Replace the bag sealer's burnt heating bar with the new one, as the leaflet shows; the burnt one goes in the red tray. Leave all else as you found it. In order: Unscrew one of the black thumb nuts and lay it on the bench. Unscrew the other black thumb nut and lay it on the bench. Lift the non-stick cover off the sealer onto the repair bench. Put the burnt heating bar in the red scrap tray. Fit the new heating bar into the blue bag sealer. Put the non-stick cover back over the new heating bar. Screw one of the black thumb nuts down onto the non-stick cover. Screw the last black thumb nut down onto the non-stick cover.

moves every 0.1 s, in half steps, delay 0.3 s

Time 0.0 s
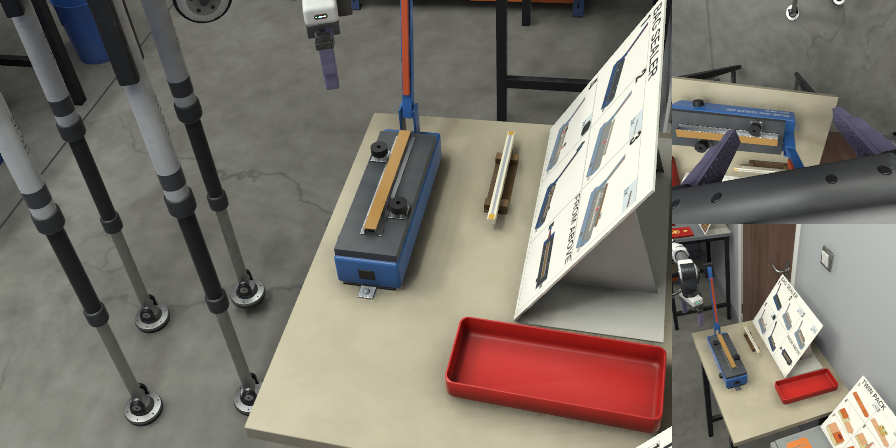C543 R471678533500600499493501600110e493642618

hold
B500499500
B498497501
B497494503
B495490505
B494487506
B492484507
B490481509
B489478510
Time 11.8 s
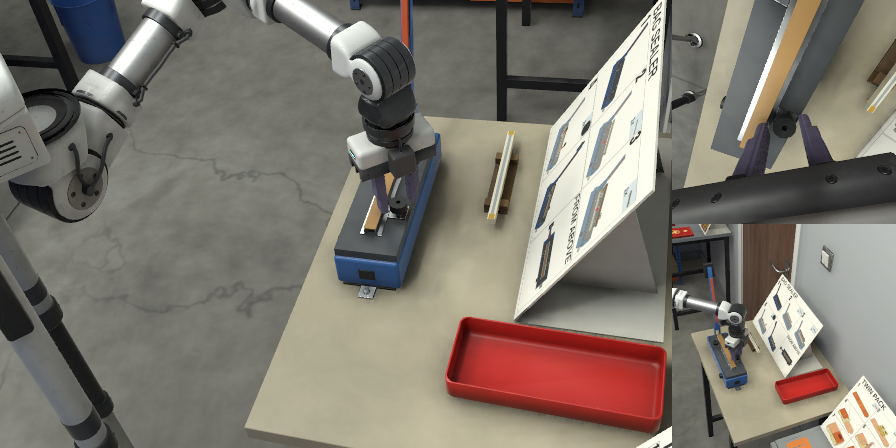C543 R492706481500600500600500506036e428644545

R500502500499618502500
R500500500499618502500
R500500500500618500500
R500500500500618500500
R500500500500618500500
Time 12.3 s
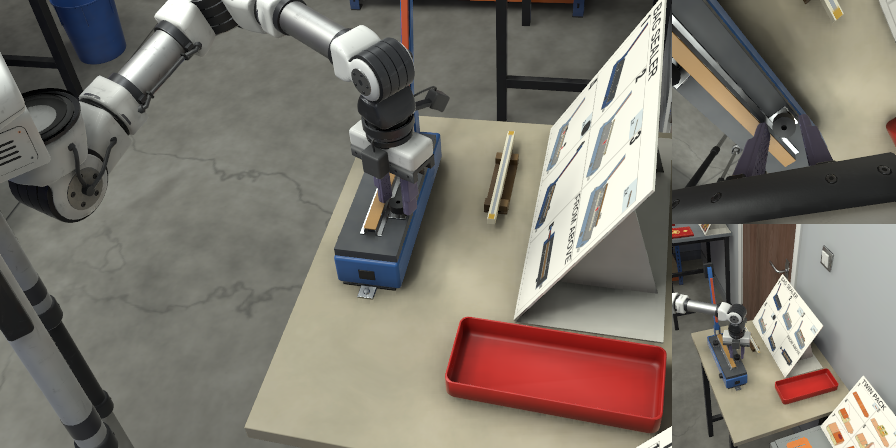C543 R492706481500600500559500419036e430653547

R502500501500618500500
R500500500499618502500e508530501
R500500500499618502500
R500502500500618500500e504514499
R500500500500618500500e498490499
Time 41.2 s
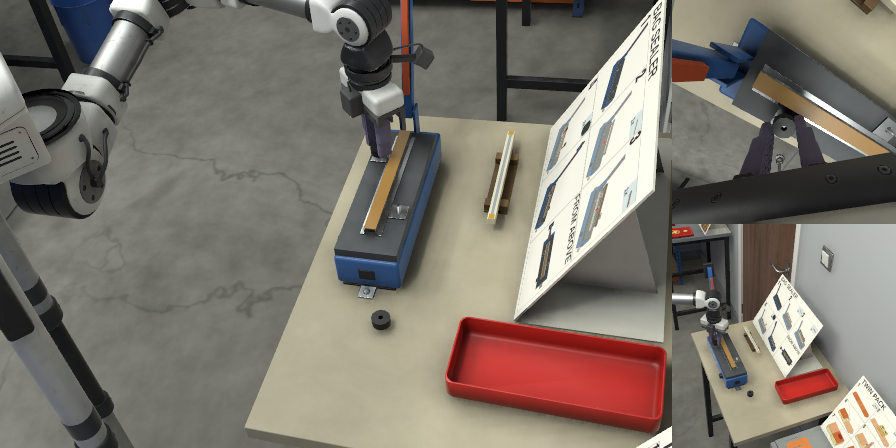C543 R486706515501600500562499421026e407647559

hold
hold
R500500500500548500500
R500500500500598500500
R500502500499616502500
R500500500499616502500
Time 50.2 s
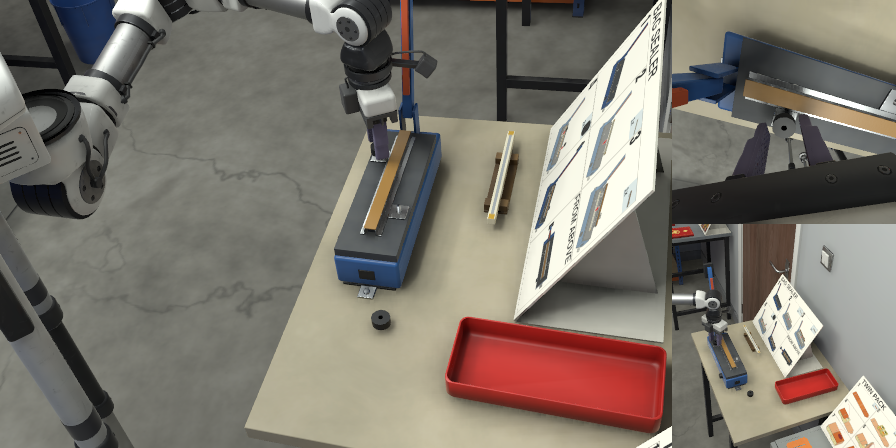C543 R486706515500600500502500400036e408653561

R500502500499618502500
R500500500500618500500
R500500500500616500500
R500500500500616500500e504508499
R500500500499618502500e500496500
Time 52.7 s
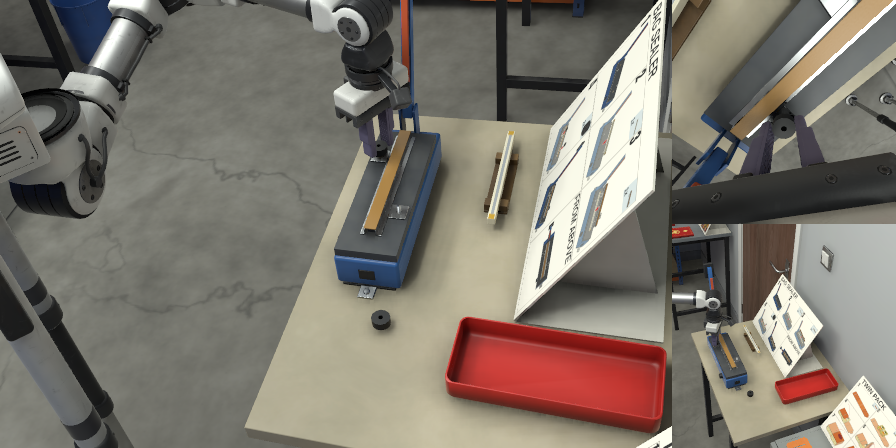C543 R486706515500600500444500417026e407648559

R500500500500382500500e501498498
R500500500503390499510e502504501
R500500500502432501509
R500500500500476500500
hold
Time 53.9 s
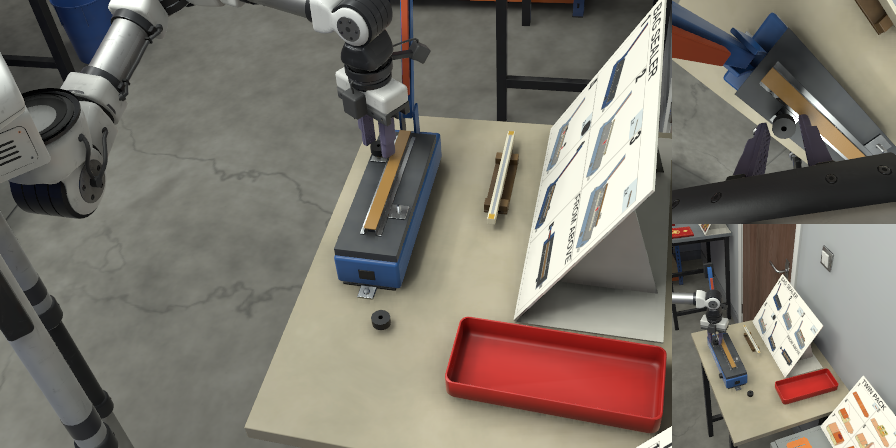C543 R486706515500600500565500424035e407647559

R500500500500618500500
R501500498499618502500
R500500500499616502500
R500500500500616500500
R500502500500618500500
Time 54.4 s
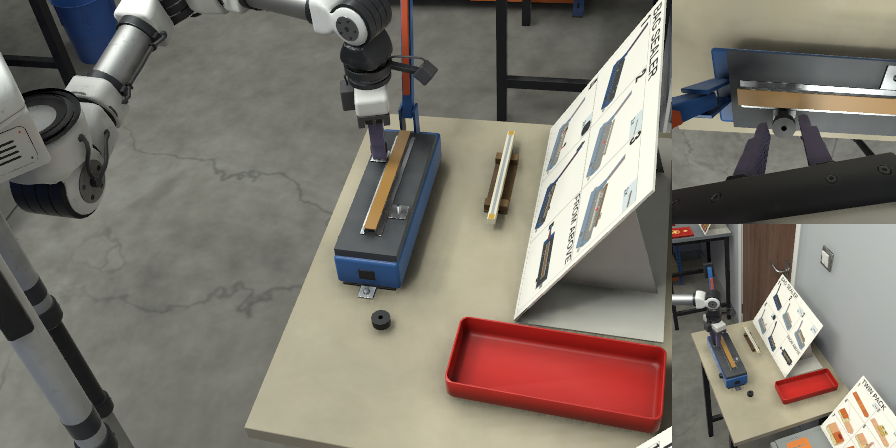C543 R486706515500600500479500402035e409655561

R500500500500618500500
R500500500499616502500
R500500500499616502500e504514501
R500500500499618502500e498492499
R500500500500618500500
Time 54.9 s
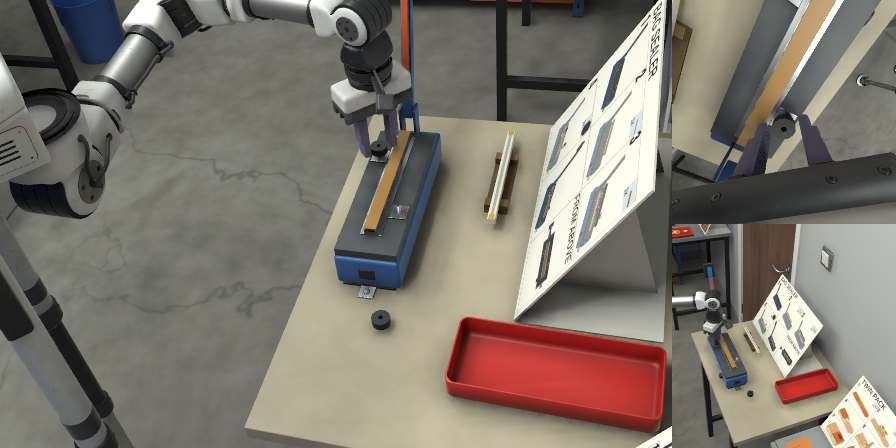C543 R486706515500600500403500474035e410661562

R500500500500616500500
R500502500499616502500e500498500
R500500500499610502485e499484497
R500498500500568500500
R500500500500516500500
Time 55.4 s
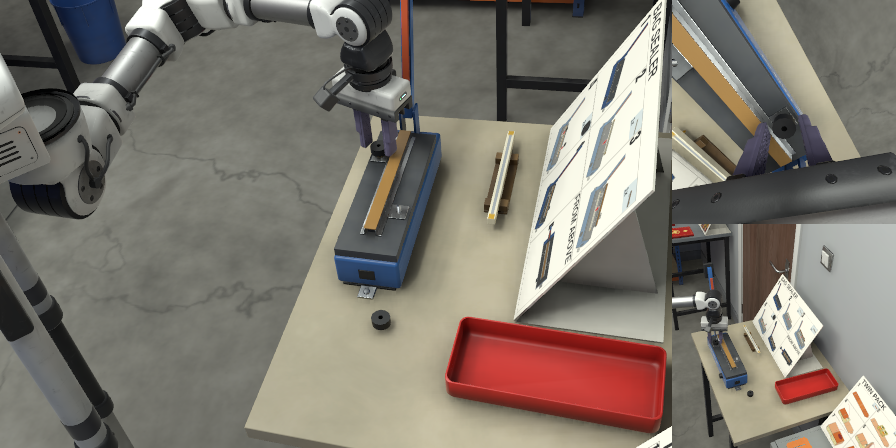C543 R486706515500600500433500575035e410661562

R500502500500454500500
R500500500500406500500
R500500500501386498500
R500500500501384498500
R500500500500384500493
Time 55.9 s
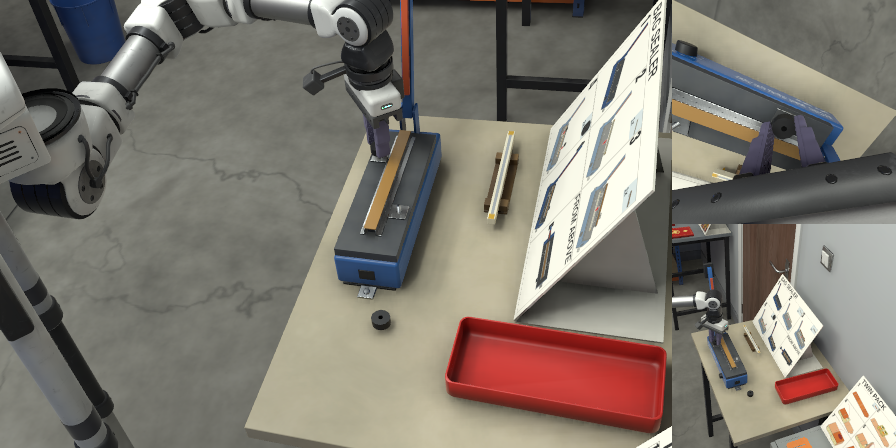C543 R486706515500600500446500584026e410658561

R500500500500382500500
R500500500500382500500
R500500500500384500500
R500500500502384501500
R500500500502382501500e499490497
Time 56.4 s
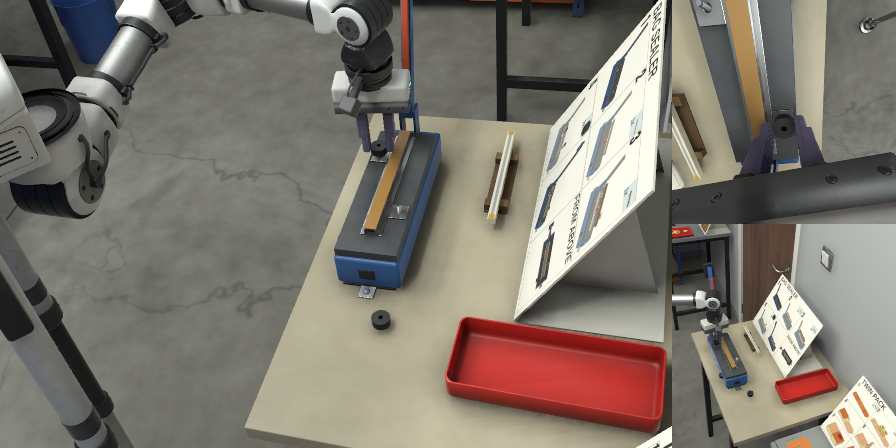C543 R486706515500600500402500480026e408651560

R500500500501382498500e500500500
R500500500501384498500e498496499
R500500500503384499500e500502500
R500500500502382501500
R500500500502382501500e502504501
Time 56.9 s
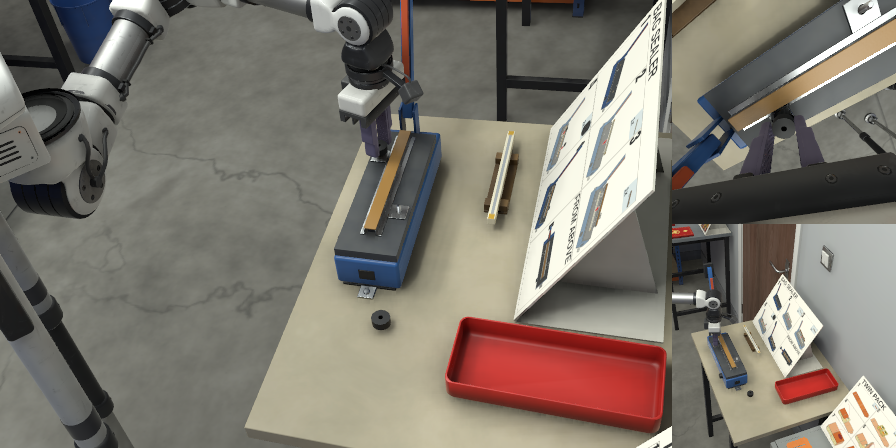C543 R486706515500600499464499407026e407647559

R500500500503390499510
R500500500500432500500e500498500
R500500500500476500500
hold
hold
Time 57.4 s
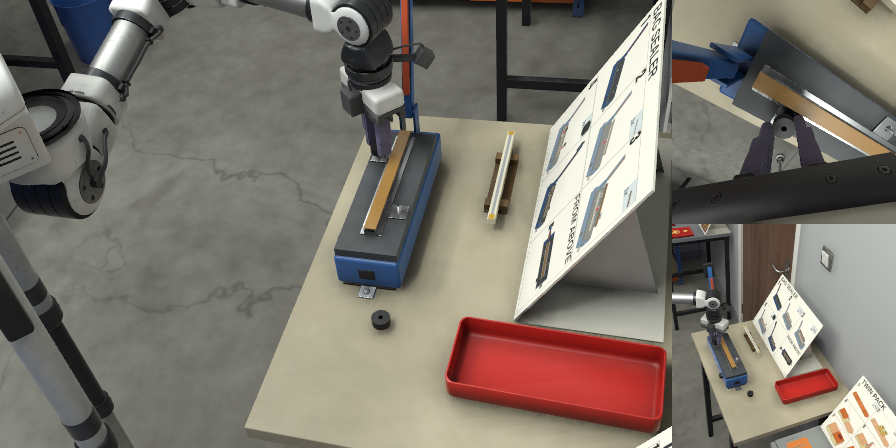C543 R486706515500600500562500421026e407647559

hold
hold
hold
R500500500500548500500
R500500500500598500500
R500502500500616500500
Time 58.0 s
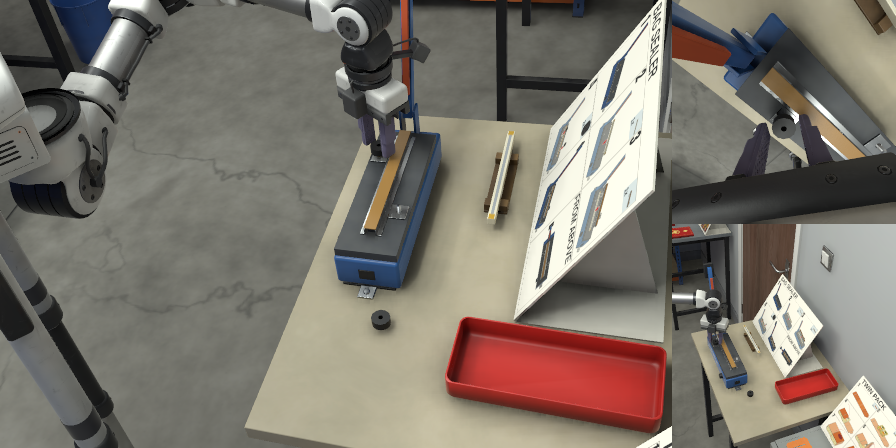C543 R486706515500600500561500421036e407647559

R500502500500618500500
R501500498499618502500
R500500500499616502500
R500500500500616500500
R500500500500618500500
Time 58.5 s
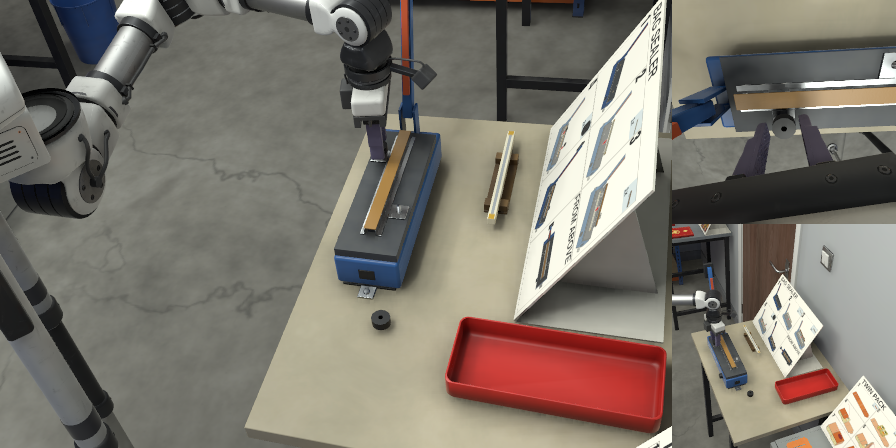C543 R486706515500600500458500409036e409655561

R500500500500618500500
R500502500499616502500
R500500500499616502500e504514501
R500500500500618500500e498494499
R500500500500618500500
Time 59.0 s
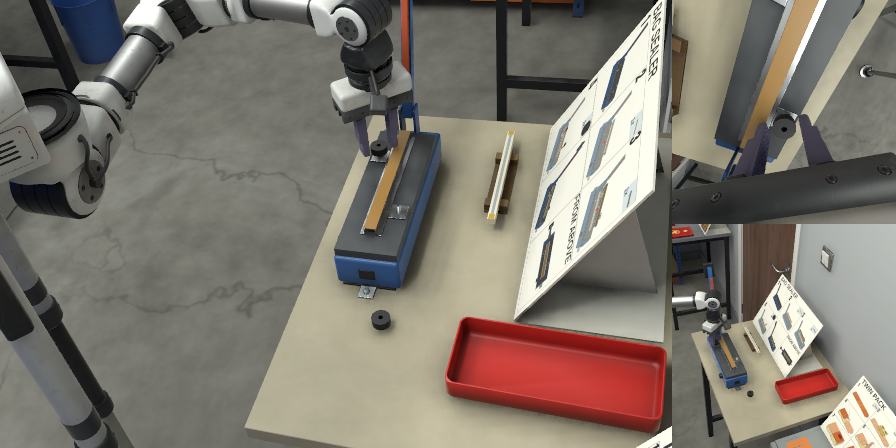C543 R486706515500600500400500496036e410661562

R500500500499616502500
R500500500499616502500e500498500
R500500500500610500484e496482499
R500500500500568500500
R500502500500516500500
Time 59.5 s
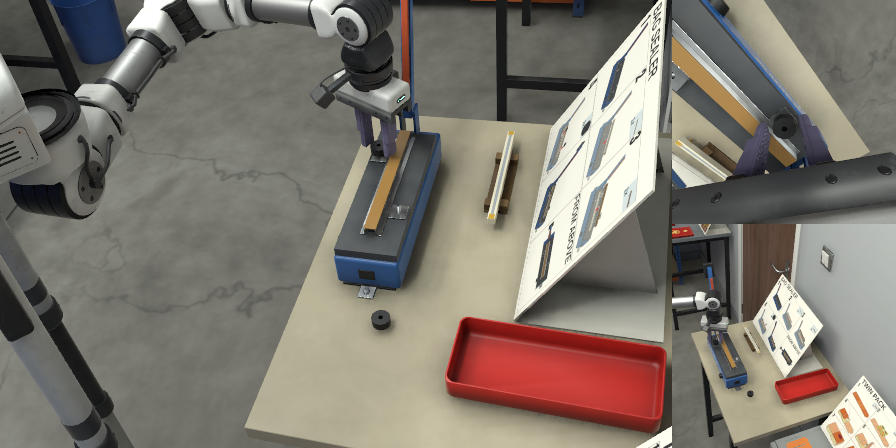C543 R486706515500600500442500582036e410662562

R500502500500454500500
R500500500500406500500
R500498500500388500500
R500498500500384500500
R500498500500382500492
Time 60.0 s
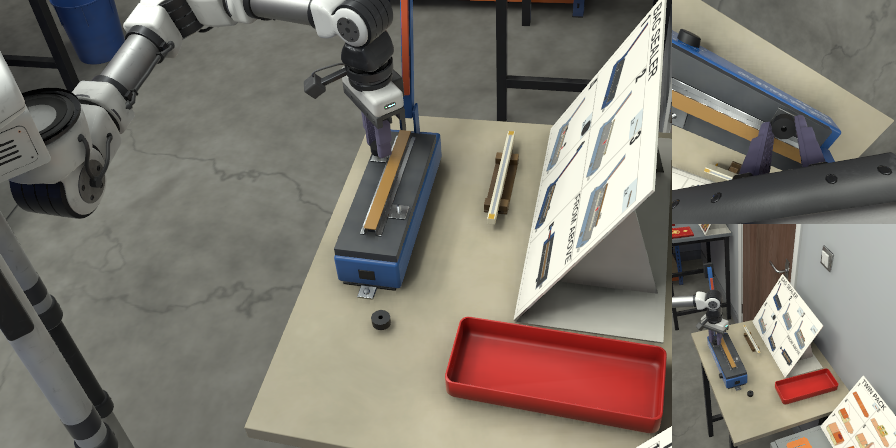C543 R486706515500600500429500571026e410659562

R501498498501382498500
R501498498503384499500
R501498498500384500500
R501498498501382498500
R501498498501382498500e497490497
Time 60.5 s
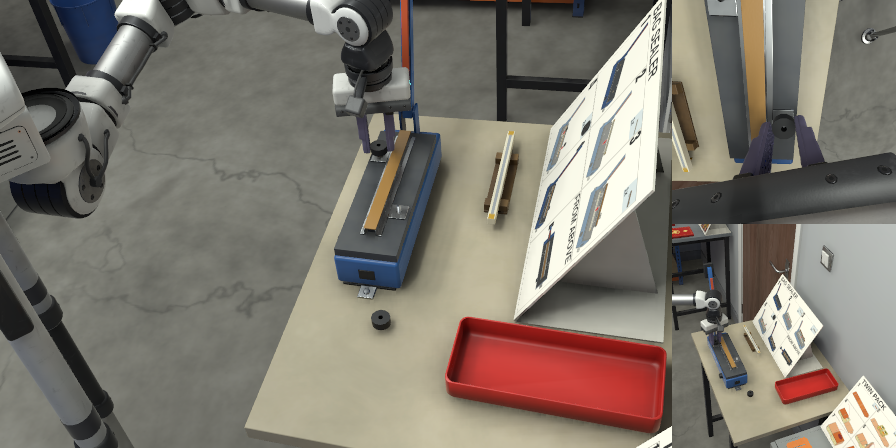C543 R486706515500600500402500480026e408651560

R501498498501384498500e498498499
R501498498501384498500e499494497
R500498500501382498500e500500500
R500498500503382499500e500498500
R500498500503384499500e504506501
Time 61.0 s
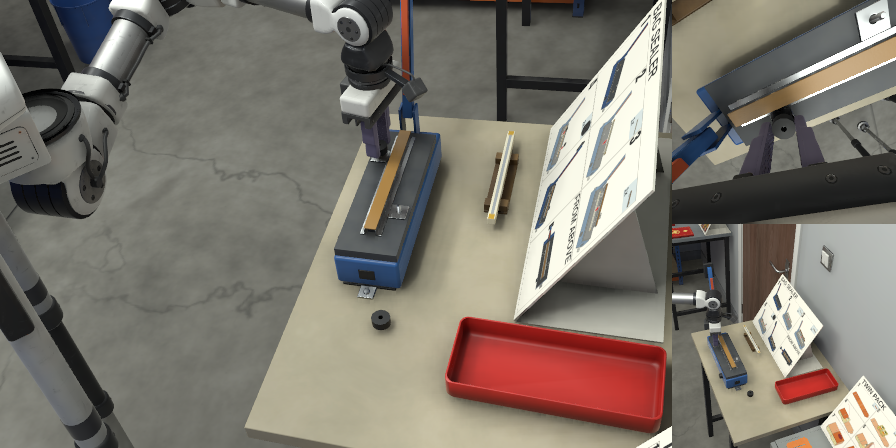C543 R486706515500600500474500403026e407647559

R500498500503392499510
R500498500500432500509
R500498500500474500500
hold
hold
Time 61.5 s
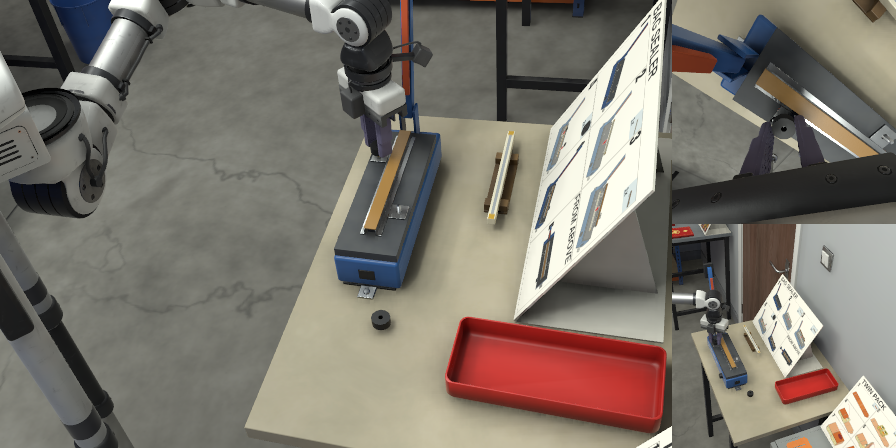C543 R486706515500600499564499424026e407647559

R500500500
hold
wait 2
R500500500500550500500
R500500500500598500500e507536509
R500500500500616500500
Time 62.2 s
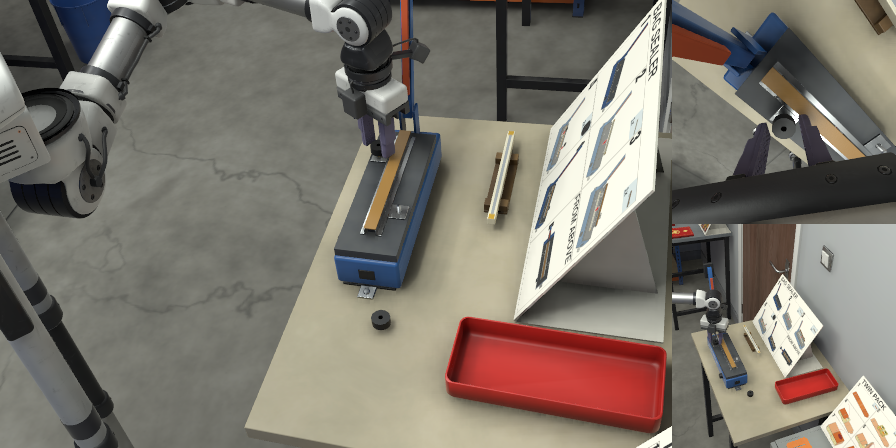C543 R486706515500600500561500421035e407646559

R500502500500618500500
R500500500499618502500
R500500500499616502500
R500500500500616500500
R500502500500618500500
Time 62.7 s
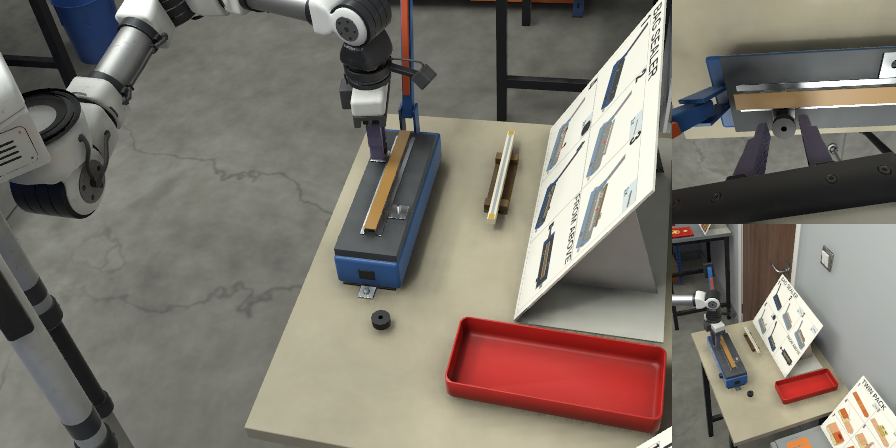C543 R486706515500600500458500409035e409655561

R500500500500618500500
R502500501500616500500
R500500500499616502500e504508499
R500500500499616502500e501492498
R500500500500618500500
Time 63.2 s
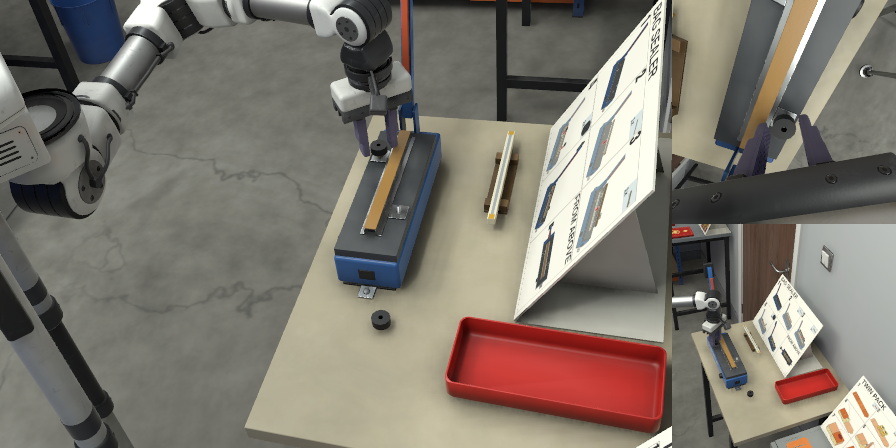C543 R486706515500600500400500496035e410662562

R500500500500618500500
R500500500499616502500e501492498
R500500500499616502500e496484499
R500500500500618500500
R500500500500610500481
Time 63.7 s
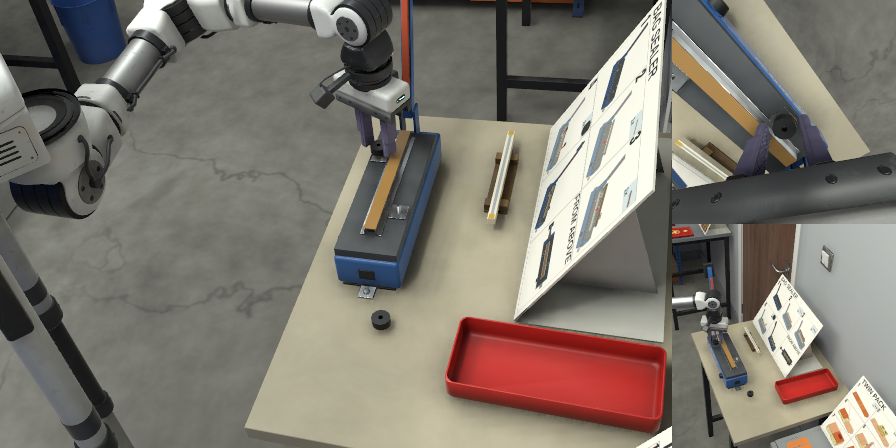C543 R486706515500600500451500587035e410661562

R500500500500568500500
R500500500500516500500
R500500500500454500500
R500500500500406500500
R500500500500386500500
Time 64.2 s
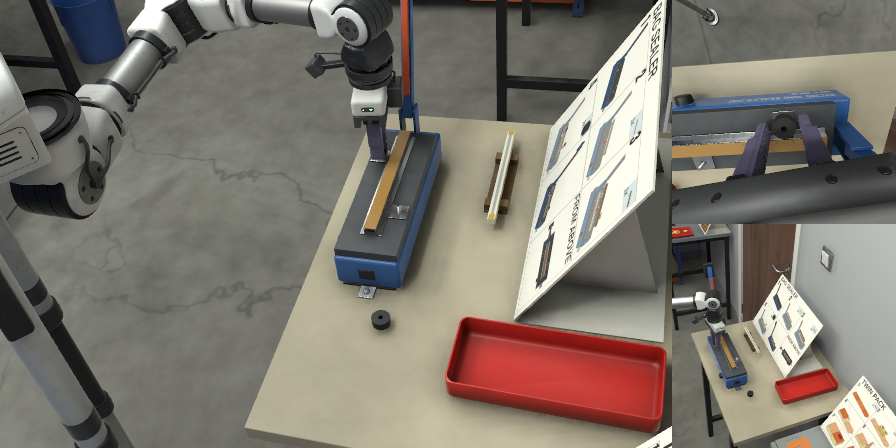C543 R486706515500600500506500600028e411663562

R500500500500384500500
R500498500502384501500
R500498500502382501500
R500498500503382499500
R500498500503384499500
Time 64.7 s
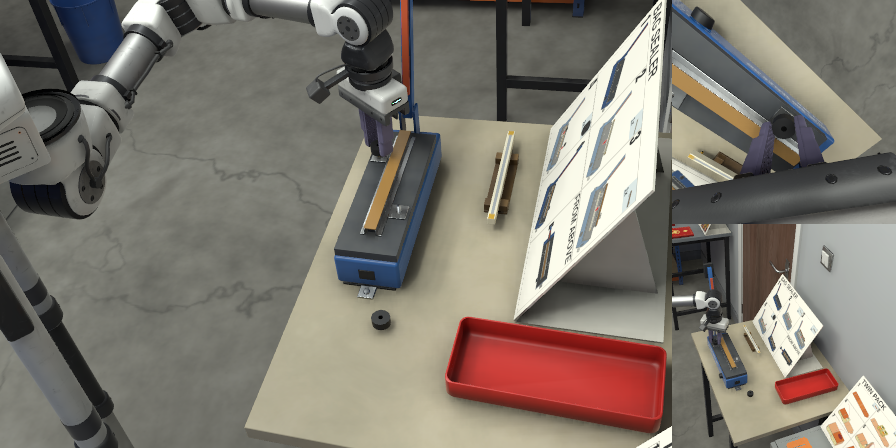C543 R486706515500600500422500563025e409657561

R501498498500384500500
R501498498500382500500
R501498498501382498500
R501496498501384498500e499490497
R501496498501384498500e500498500
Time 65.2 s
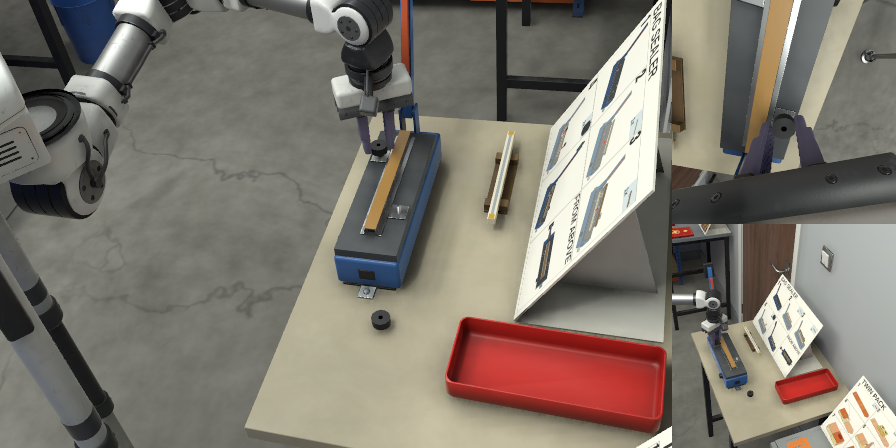C543 R486706515500600500414500449025e408649560

R501496498501382498500e500500500
R500496500503382499500e500502500
R500496500503384499500
R500496500503384499500e503498499
R500494500503390499500
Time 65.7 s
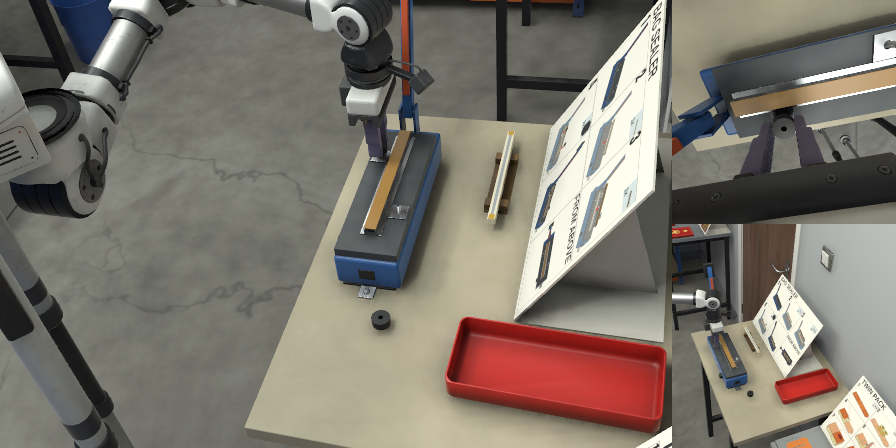C543 R486706515500600500507500400025e407648559

R500494500500432500500e501494498
R500496500500476500500
hold
hold
R500480500500508500500
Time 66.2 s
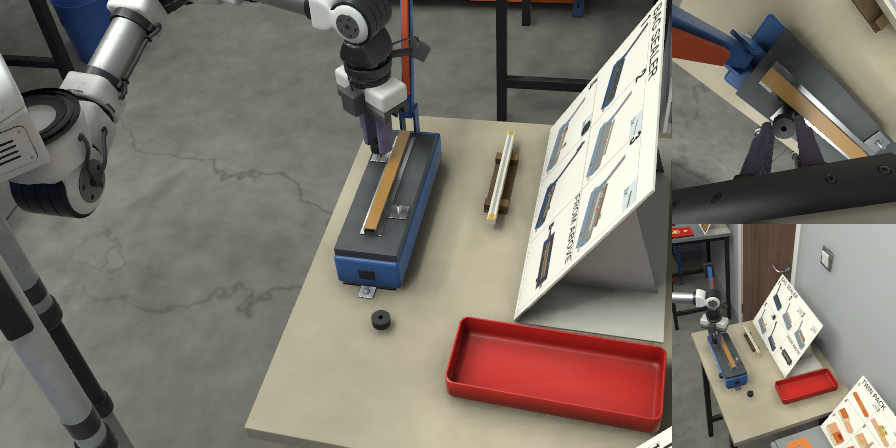C543 R486705515500600500565500424025e407646559

R499460496500516500500
R493458478500522500500
R486470455500526500500
R480484429500532500500
R474496410500536500500
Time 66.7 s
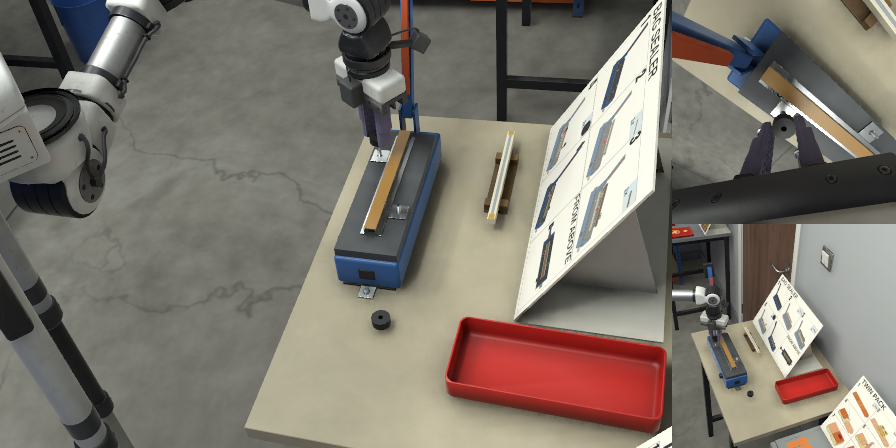C543 R485699513500600500556500417025e407644558

R471500401499536502500
R471500396499538502500e547504476
R471500396500538500500e561530477
R471500396500538500500e565528472
R471500396500536500500e562510462
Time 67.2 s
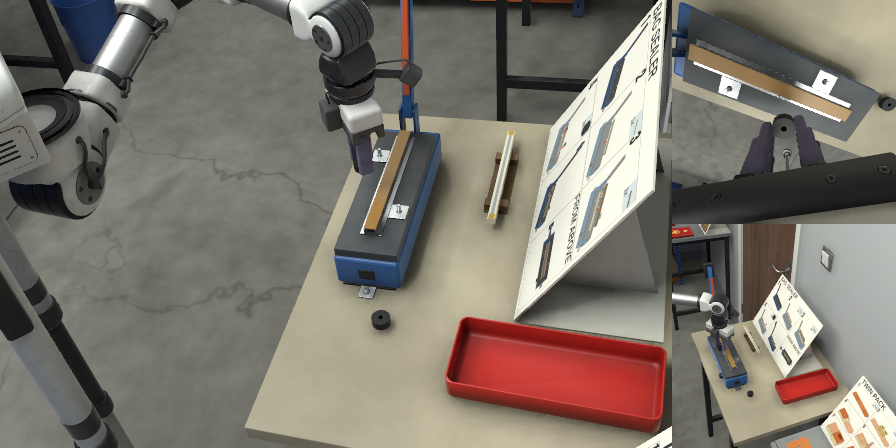C543 R478697486500600500523500403025e416643553

R468502398499536502500
R470504398499538502500
R474510404498540499500
R478534424498540499500
R484560450500540500500
